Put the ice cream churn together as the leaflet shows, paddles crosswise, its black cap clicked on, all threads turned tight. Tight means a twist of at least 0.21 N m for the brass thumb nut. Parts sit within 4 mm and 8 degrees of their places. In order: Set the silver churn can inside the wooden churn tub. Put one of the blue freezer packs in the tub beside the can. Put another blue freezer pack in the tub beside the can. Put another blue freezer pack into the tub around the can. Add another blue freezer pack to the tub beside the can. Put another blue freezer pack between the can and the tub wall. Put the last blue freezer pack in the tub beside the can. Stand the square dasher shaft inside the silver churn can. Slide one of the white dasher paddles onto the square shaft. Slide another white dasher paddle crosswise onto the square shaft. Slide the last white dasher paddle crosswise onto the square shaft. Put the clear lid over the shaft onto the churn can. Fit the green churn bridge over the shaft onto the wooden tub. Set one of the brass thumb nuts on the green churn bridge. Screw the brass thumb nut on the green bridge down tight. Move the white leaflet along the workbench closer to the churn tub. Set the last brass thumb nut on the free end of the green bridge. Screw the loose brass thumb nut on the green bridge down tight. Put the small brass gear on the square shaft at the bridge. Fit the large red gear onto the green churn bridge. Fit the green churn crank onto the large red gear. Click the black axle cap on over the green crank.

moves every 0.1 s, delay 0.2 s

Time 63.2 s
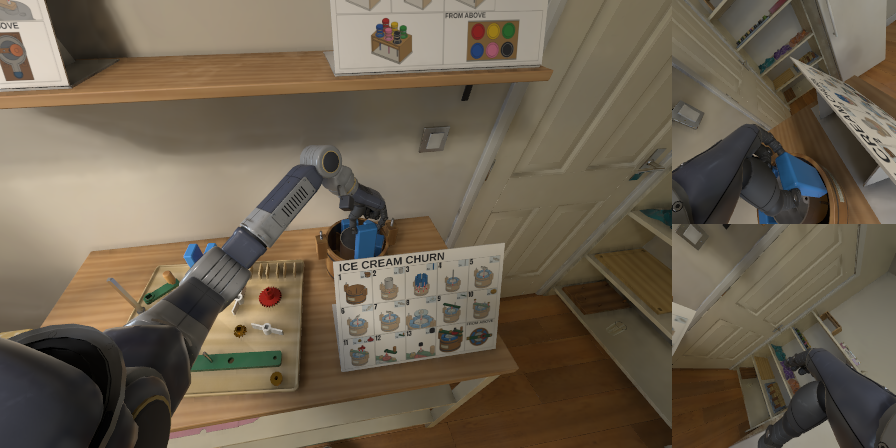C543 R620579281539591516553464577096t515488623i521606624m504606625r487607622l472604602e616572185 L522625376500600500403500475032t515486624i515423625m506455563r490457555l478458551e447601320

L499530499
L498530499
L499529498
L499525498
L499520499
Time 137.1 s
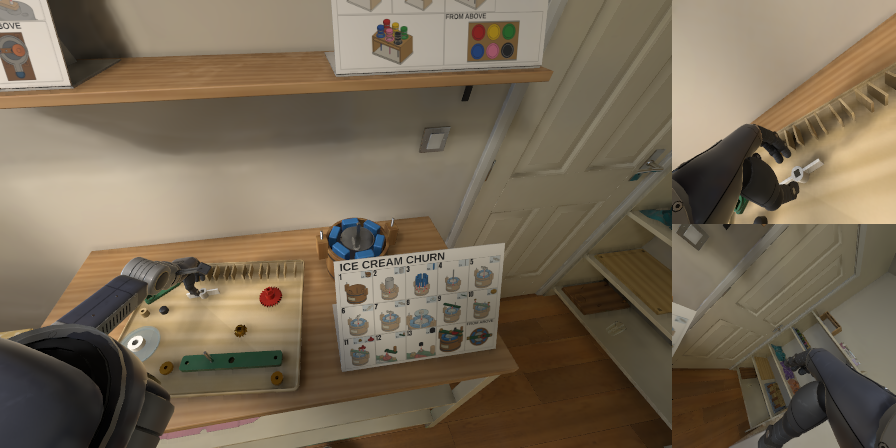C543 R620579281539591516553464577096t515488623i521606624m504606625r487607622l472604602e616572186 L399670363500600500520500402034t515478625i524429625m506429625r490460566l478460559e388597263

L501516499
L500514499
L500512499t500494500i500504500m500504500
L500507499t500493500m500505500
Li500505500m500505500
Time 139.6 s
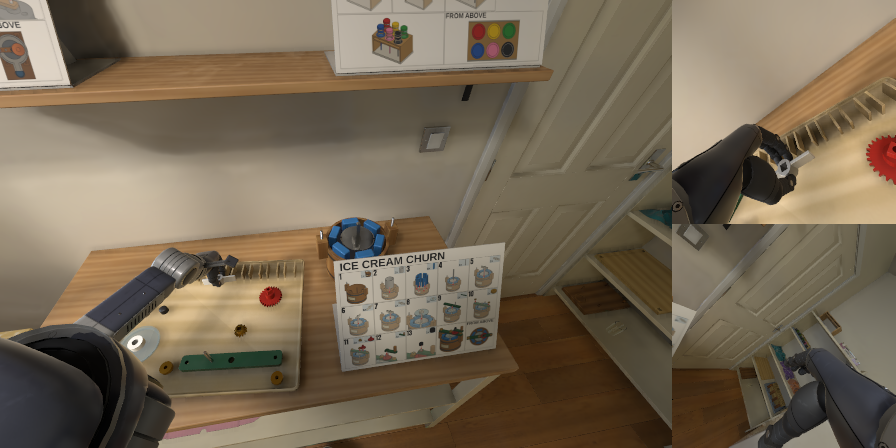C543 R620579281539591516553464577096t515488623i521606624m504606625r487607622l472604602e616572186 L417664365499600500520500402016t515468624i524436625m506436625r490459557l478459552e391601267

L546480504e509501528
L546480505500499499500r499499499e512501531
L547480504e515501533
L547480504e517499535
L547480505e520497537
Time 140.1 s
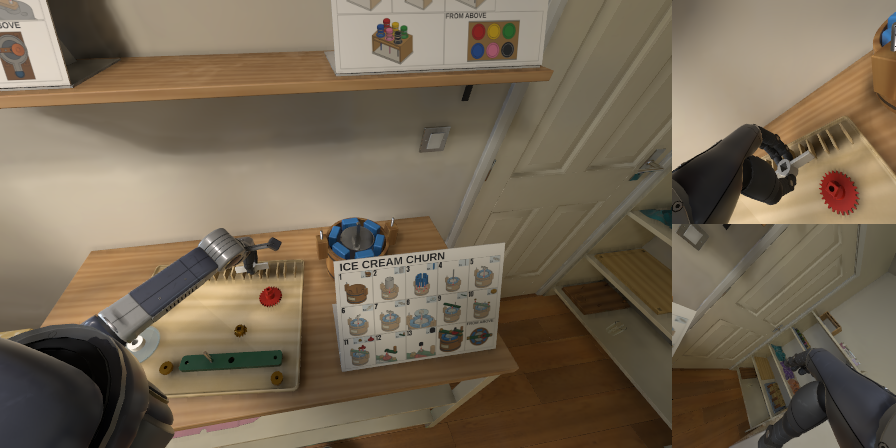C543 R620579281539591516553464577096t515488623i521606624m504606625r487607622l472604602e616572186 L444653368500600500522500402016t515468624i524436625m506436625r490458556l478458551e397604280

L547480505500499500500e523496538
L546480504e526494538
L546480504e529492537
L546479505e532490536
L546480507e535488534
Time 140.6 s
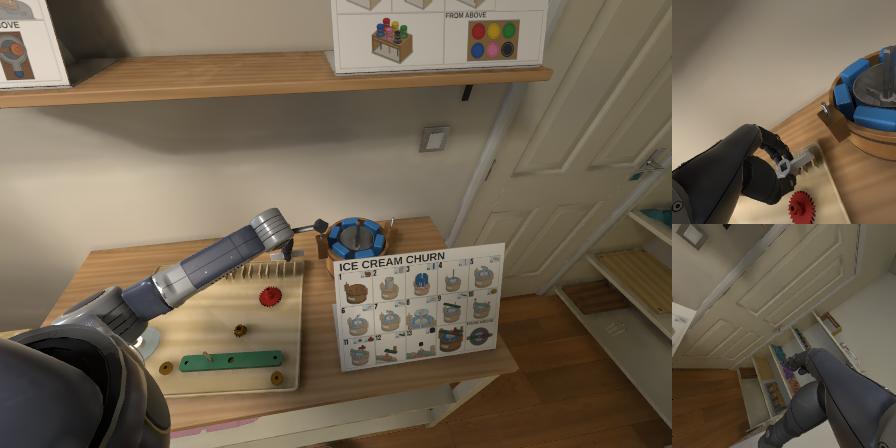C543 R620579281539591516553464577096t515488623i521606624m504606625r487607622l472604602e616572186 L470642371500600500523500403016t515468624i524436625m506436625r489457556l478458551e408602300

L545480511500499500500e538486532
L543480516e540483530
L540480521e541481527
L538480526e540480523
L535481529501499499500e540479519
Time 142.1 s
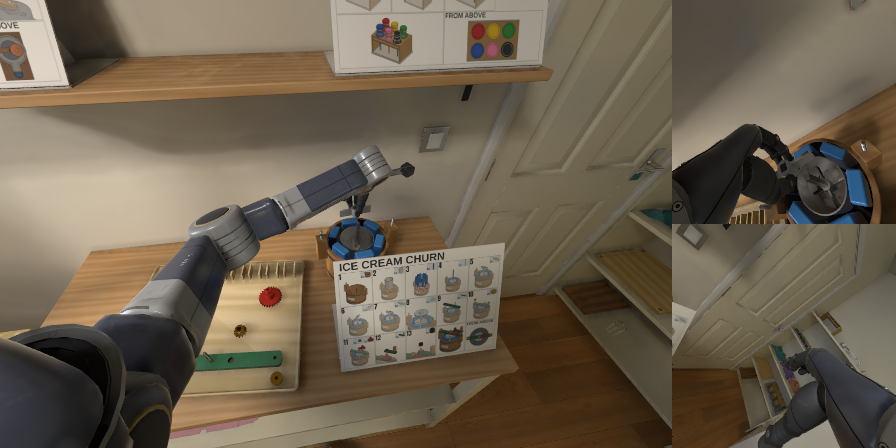C543 R620579281539591516553464577096t515488623i521606624m504606625r487607622l472604602e616572185 L515624395500600500525500403016t515468624i523437625m506437625r489457556l478458551e454583329

hold
L498500499
hold
L498500499
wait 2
L502505497501502501500
L505510495501503501500
L505512494501503500500
L504510496501502500500
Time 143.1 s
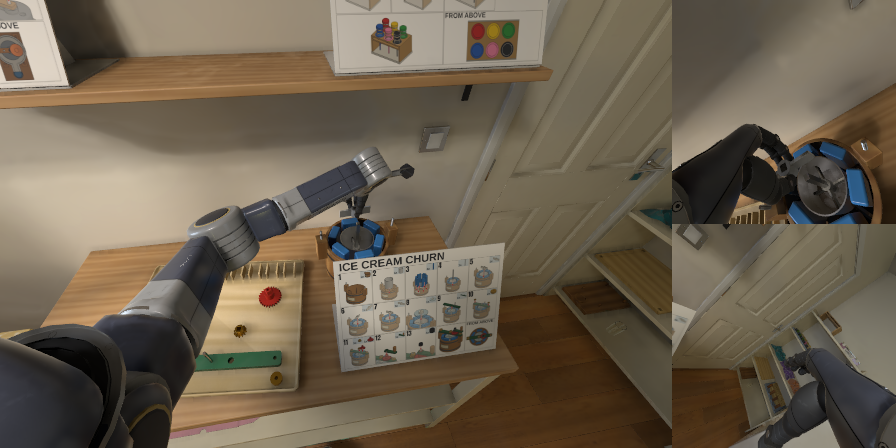C543 R620579281539591516553464577096t515488623i521606624m504606625r487607622l472604602e616572185 L515625395500600501524501403016t515468624i523437625m506437625r489457556l478458551e453583328

L501508497501501501500
L500507498
L499507499i499507498
L499506499
hold
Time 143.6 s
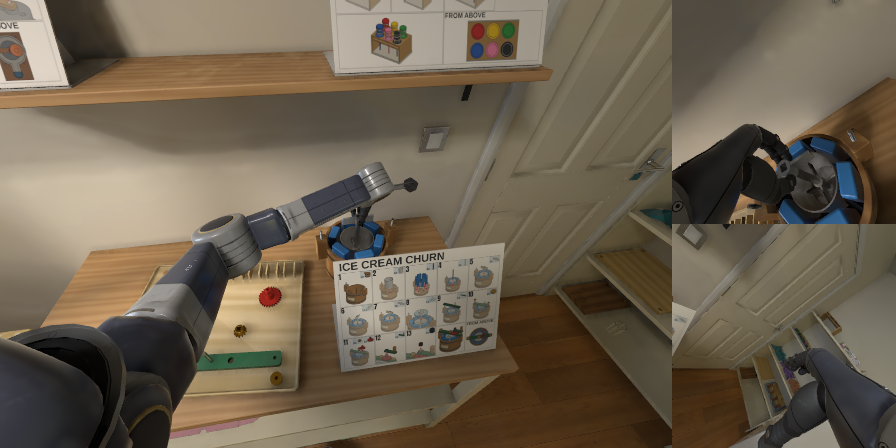C543 R620579281539591516553464577096t515488623i521606624m504606625r487607622l472604602e615572185 L517631393498600502520502402016t515468624i523437625m506437625r489457556l478458551e454586327

hold
hold
L498504499
L498509499500499499500
L499513499500496500500
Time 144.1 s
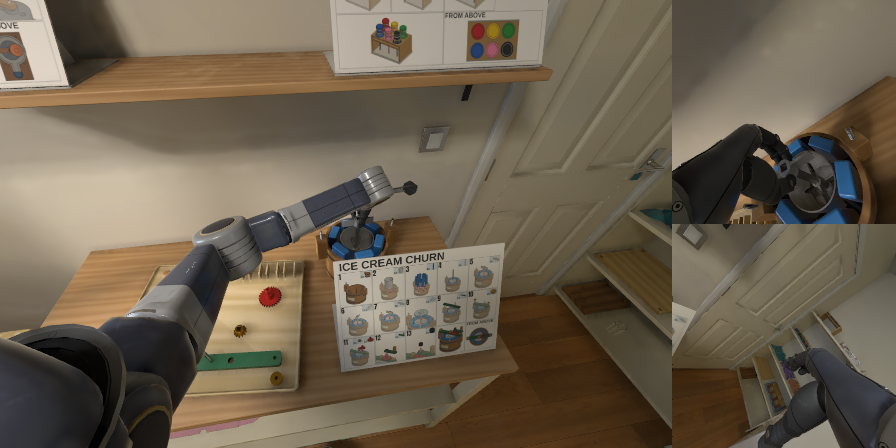C543 R620579281539591516553464577096t515488623i521606624m504606625r487607622l472604602e615572185 L517632393498600502520502402016t515468624i523437625m506437625r489457556l478458551e454587327

L500515499500493500500
L499515499501493500500
L499513499501494500500
L499513499500498500500
L498514499500502500500e500502499
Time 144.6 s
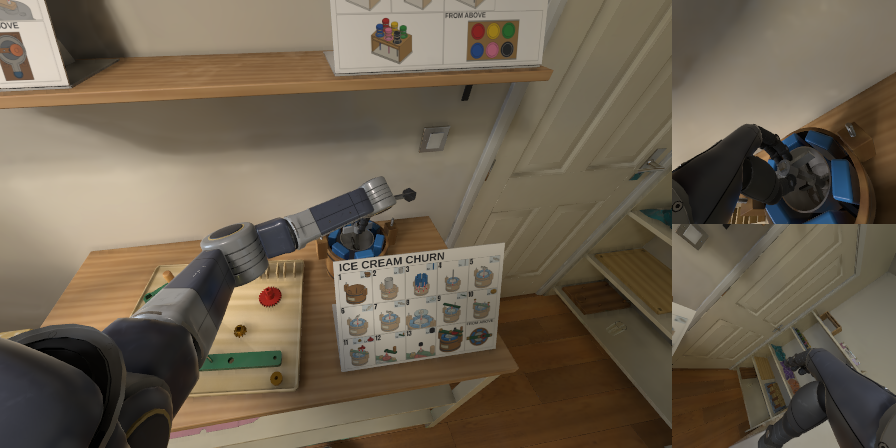C543 R620579281539591516553464577096t515488623i521606624m504606625r487607622l472604602e615572185 L517640393498600502529503404016t515468624i523437625m506437625r489457556l478458551e457590326

L498517499500504500500
L498519499500504499500
L498516499500503499500
L498509500t501490498i500505499m500505498
L499504499t500497499i500502499m500502499
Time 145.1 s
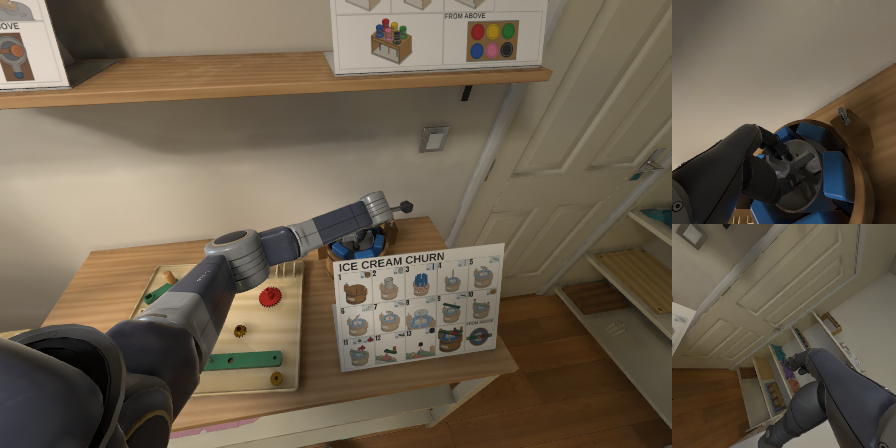C543 R620580281539591516553464577096t515488623i521606624m504606625r487607622l472604602e615572185 L518649393499600502526502404016t515468624i523437625m506437625r489457556l478458551e457593324

Lt500501500i500499500m500499500
Lt500502500i499498500m500498500
Lt500503500i499496500m500497500
Lt500504500i500496500m500496500
Lt500507500i500493500m500493500r500500503l501502503
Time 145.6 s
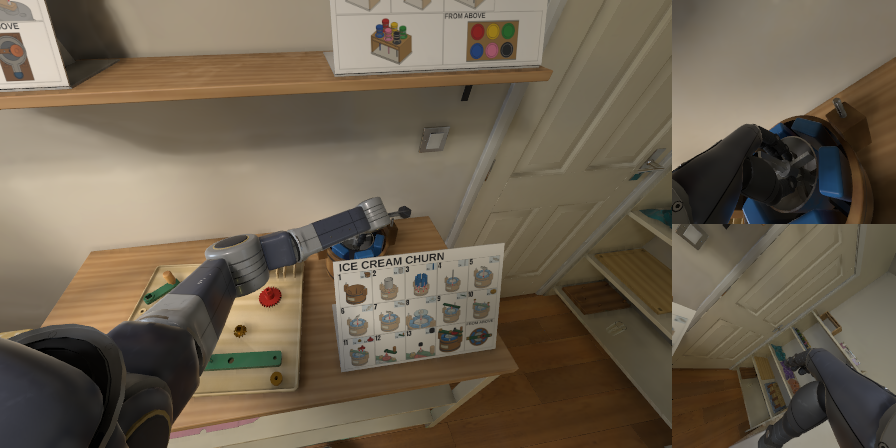C543 R620580281539591516553464577096t515488623i521606624m504606625r487607622l472604602e615572185 L517652393499600502525502403020t515470624i524435625m506435625r489457556l478458551e457595324

Lt500506500i500495500m500495500r500501504l501503504
Lr500502507l500501504
Lt500502500r500501504l501502503
Lr500500504l501502503
L498497499r500500502l501501503
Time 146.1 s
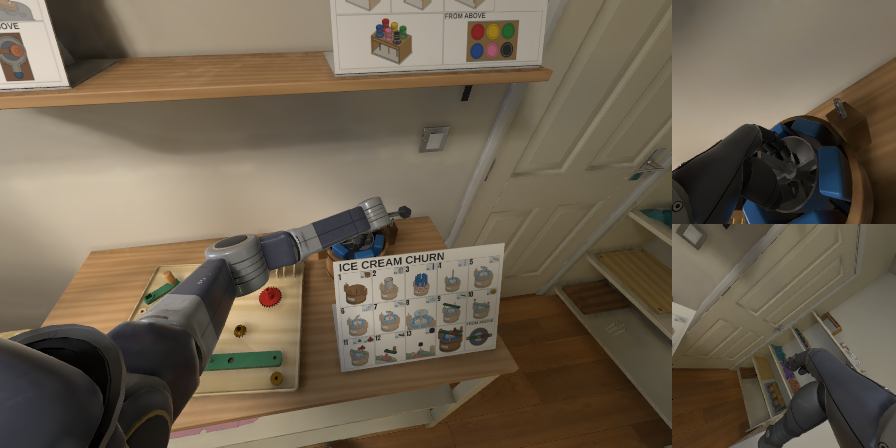C543 R620580281539591516553464577096t515488623i521606624m504606625r487607622l472604602e615572185 L518652393499600502525502403034t515478624i523428625m506428625r490459560l478460555e457595324

L498491499r500500502
L499482499r500500502
L499469499l500500501
L497459499r500501501l500500501e495483508
L489455495500499500500e488482508
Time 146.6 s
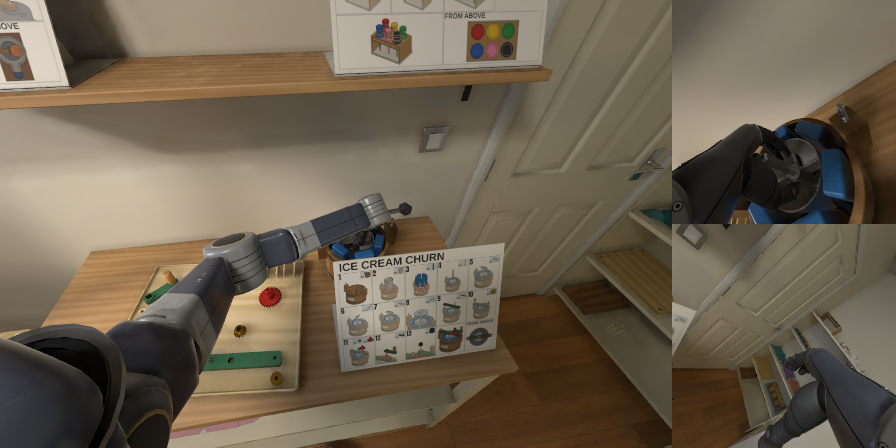C543 R620580281539591516553464577096t515488623i521606624m504606625r487607622l472604602e615572185 L517648393499600502525502403035t515478624i523428625m506428625r490459565l479461558e457593324

L479458490500497500500t500504500i500496500m500495500
L467473485499495500500t500508500i500492500m500492500
L457490480499494500500
L452501478499493500500m500496500e460512489
L451506477499493500500e460513485
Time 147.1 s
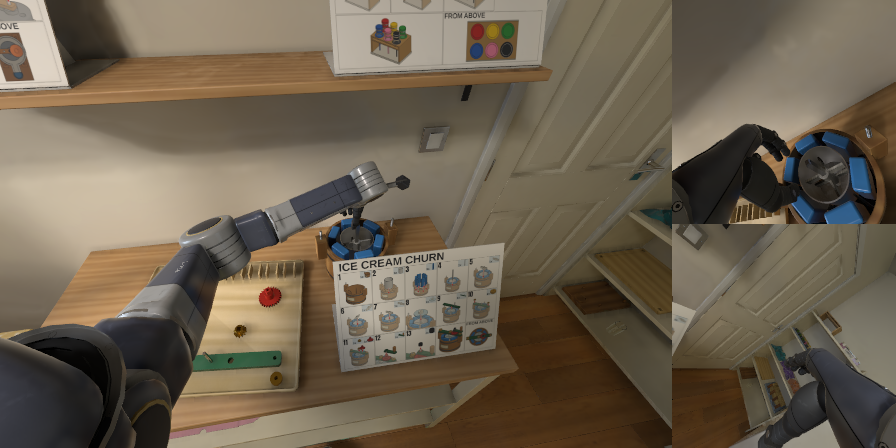C543 R620580281539591516553464577096t515488623i521606624m504606625r487607622l472604602e615572185 L509627389499600502529503404043t515482625i523424625m506424625r490460566l478461559e447587327

L451509477499493500500e462514482
L452509477500493500500e464514479
L452509477499493500500e466514476
L453508477499493500500e468513473
L453508477499493500500e469512471
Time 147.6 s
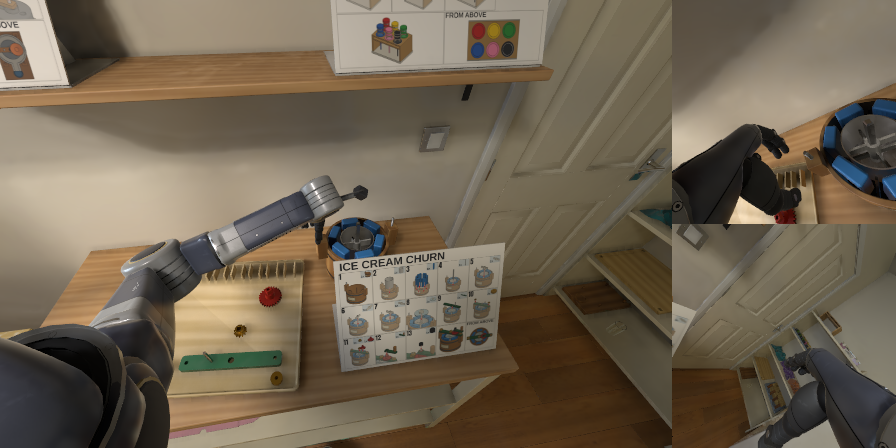C543 R620579281539591516553464577096t515488623i521606624m504606625r487607622l472604602e616572185 L483630377499600502542502409051t515486624i523420625m506420625r490460566l478461559e425595318

L453508478499492500500e470511469
L452508478500492500500e472510466
L453508477500493500500e473508463
L453507478499493501500
L453507478499493501500
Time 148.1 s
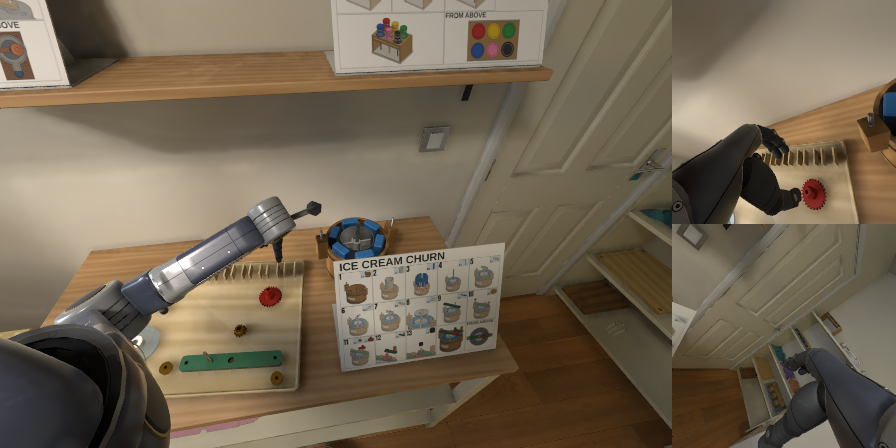C543 R620579281539591516553464577096t515488623i521606624m504606625r487607622l472604602e616572186 L457634365499600502554502416051t515486624i523420625m506420625r490460566l478461559e407602300

L453508477499493500500
L453508477500493500500e483502455
L453507478500493500500e485499456
L453507478500493500500e489499456
L454508477499493500500e493499457
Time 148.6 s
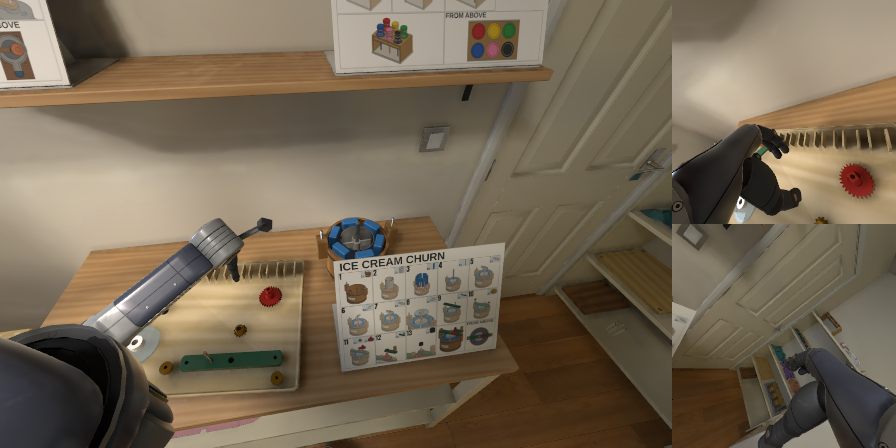C543 R620579281539591516553464577096t515488623i521606624m504606625r487607622l472604602e616572186 L431639353499600501565501424051t515486624i523420625m506420625r490460566l478461559e396605276

L455507478499493500500e495497460
L464506483500495500500e497496469
L475504488500496500500e493489480
L480502491500497500500e478461491
L480503491500497500500e469438498
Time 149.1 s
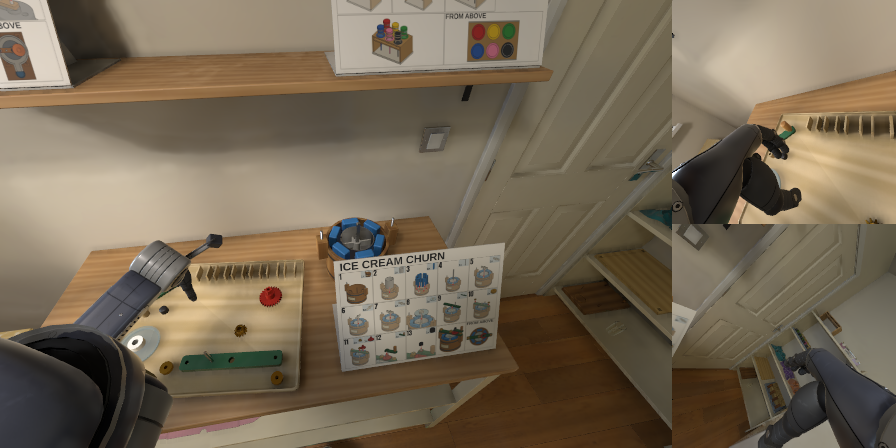C543 R620579281539591516553464577096t515488623i521606624m504606625r487607622l472604602e616572186 L407643342500600500574501432051t515486624i523420625m506420625r490460566l478461559e392604254

L475504488500496500500e473429501
L467505484500495500500e481424502
L461506480500494500500e489426501
L457507478500493499500e497438500
L455509478500493499500e502454502
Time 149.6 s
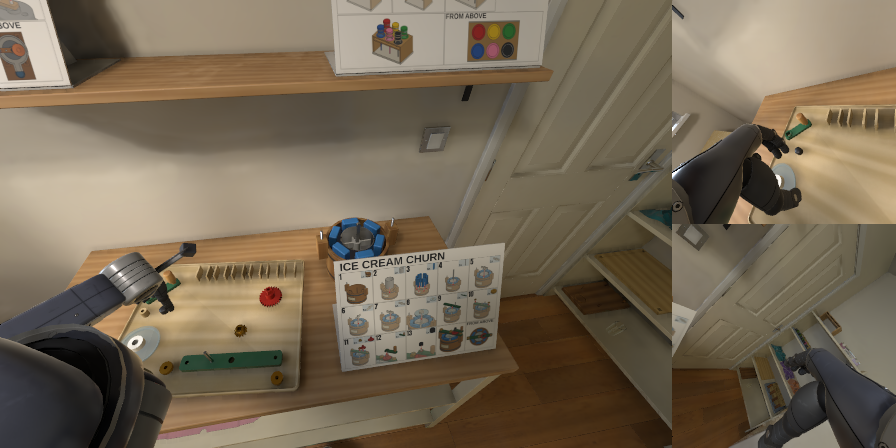C543 R620579281539591516553464577096t515488623i521606624m504606625r487607622l472604602e616572186 L393646336499600500578501438051t515486624i523420625m506420625r490460566l478461559e380572252

L456516479500494500500e502474501
L463525482500495500500e500496501
L477534489500496500500e498518503
Re500499500 L491539495e498532504
L499532498e500530503
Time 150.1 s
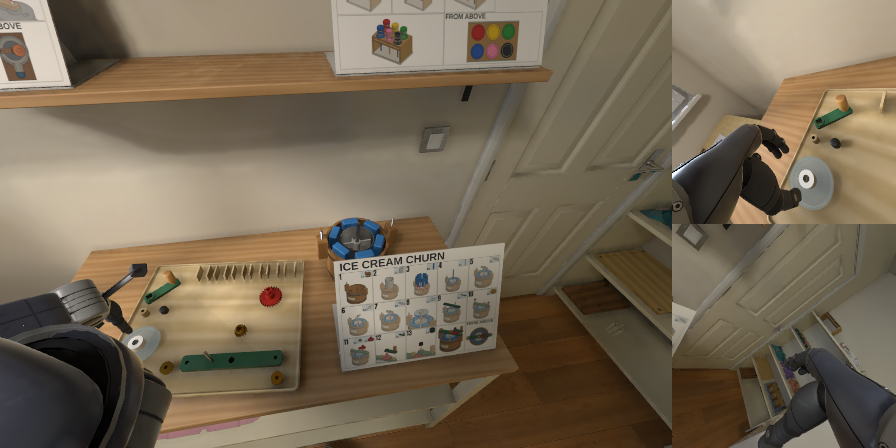C543 R620580281539591516553464577096t515488623i521606624m504606625r487607622l472604602e616572186 L370654325500600500585500448051t515486624i523420625m506420625r490460566l478461559e379552253

L501520500e500520502
L501509499
hold
L500499499
hold
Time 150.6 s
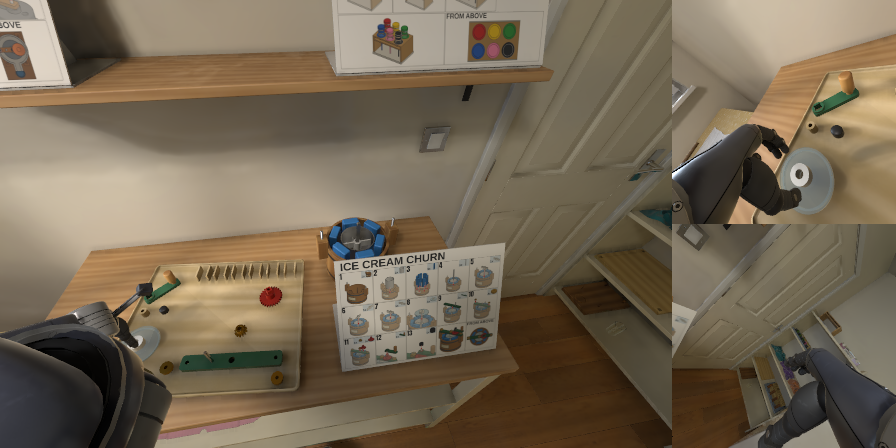C543 R620579281539591516553464577096t515488623i521606624m504606625r487607622l472604602e616572186 L368668324500600500586500449051t515486624i523420625m506420625r490460566l478461559e379564254

hold
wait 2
L501499500
hold
L501500499
hold
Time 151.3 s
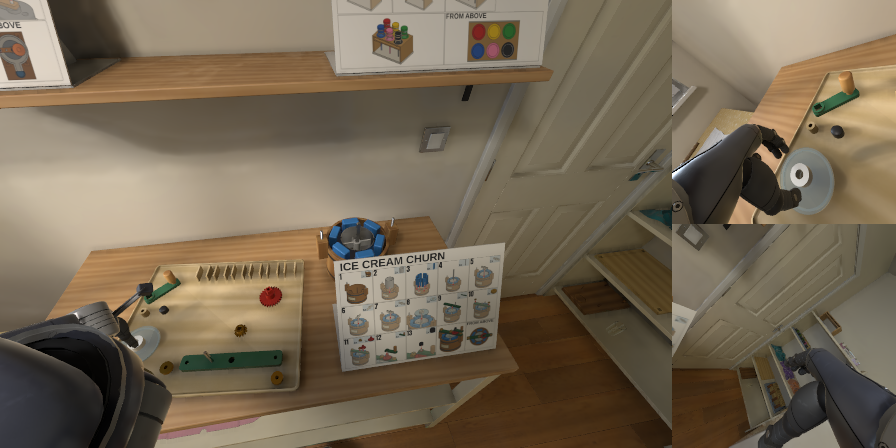C543 R620579281539591516553464577096t515488623i521606624m504606625r487607622l472604602e616572186 L368668324500600500586500449051t515486624i523420625m506420625r490460566l478461559e379564254

hold
L501503499
L502509500
L502514500
L501516500
L501516500500500501500
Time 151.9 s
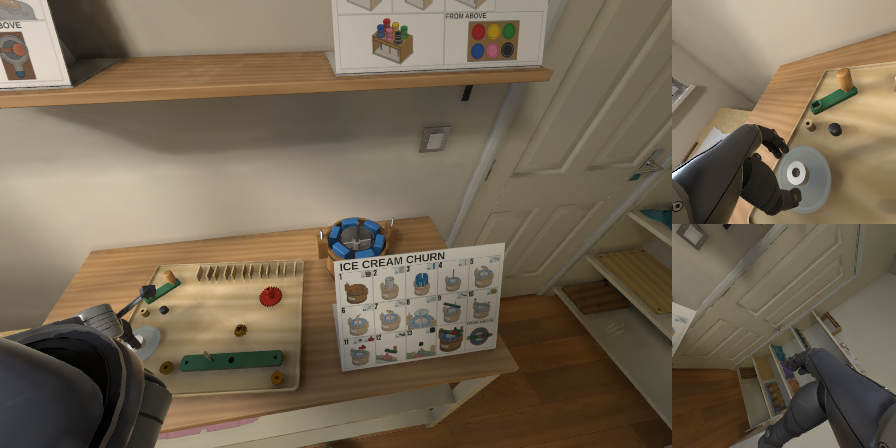C543 R620579281539591516553464577096t515488623i521606624m504606625r487607622l472604602e616572186 L369671324500600500586500449051t515486624i523420625m506420625r490460566l478461559e379566254

L501514499t500498500i500501500m500501500e501510504
L500509499t500494500i500505500m500505500e501506504
hold
Li500504500m500505500
Lt500496500i500504500m500505500
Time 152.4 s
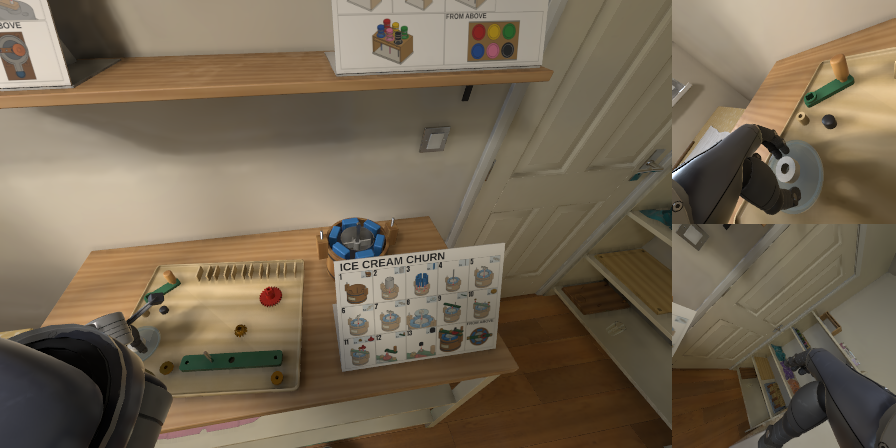C543 R620579281539591516553464577096t515488623i521606624m504606625r487607622l472604602e616572186 L369678324500600500586500449046t515484625i523423625m506423625r490460566l478461559e380573256

Lt500496500i500504500m500505500
Lt500495500i500504500m500505500
Lt500495500i500504501m500505500
Lt500495500m500501500
L500501499t500494500i500505500m500499500
